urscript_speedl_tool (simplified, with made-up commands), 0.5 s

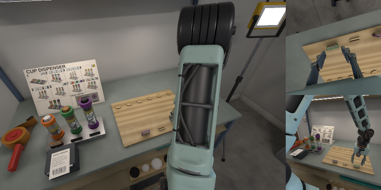R 200 623 530, -6 99 15, -93 0 -37, 64. Base. Camera 691, 0 65 76, 100 0 0

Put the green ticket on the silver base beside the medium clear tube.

speedl(in_tool([0.018, 0.000, 0.026, 0.00, 0.00, 0.00]), a=5)
rq_move(137)
set_base([0.000, 0.000, 0.000])
